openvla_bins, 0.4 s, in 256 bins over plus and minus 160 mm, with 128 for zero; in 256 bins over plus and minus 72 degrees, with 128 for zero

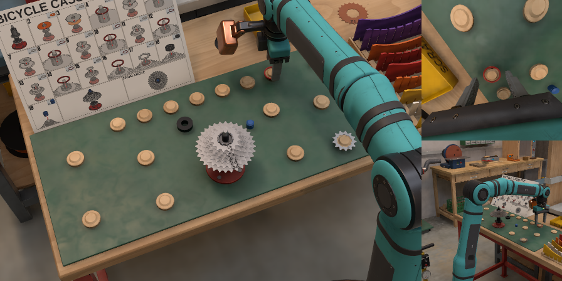R 158 -189 1431, 2 54 84, 11 84 -54, 59. Camera 1143, -2 -54 -84

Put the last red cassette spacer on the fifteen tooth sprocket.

128 129 130 128 128 128 138
